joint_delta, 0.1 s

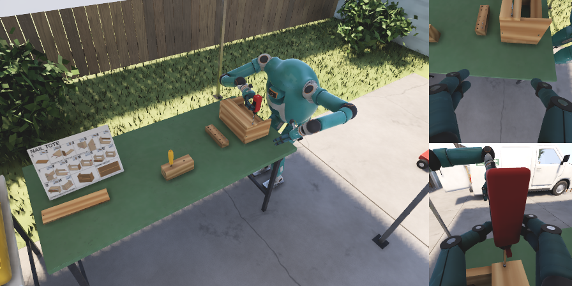R joints 74 39 -37 119 75 -41 88, 440 128 295, 14 97 -20, 99 -14 3, 34, tips 0 -20 141, 12 32 148, -12 32 148. L joints 68 105 -44 86 141 -84 4, 463 410 252, 10 -60 -79, -99 -5 -9, 107, tips 0 63 146, 12 -61 147, -12 -61 147. Torso joints 422. Base. Camera 1529 1197 1359, -43 -59 -68, -83 55 5

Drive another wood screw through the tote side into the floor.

R494498493499485494513485t500533482i500461485m500460484 L502498501497498498501501t500500500i500500500m500500500 B500500500
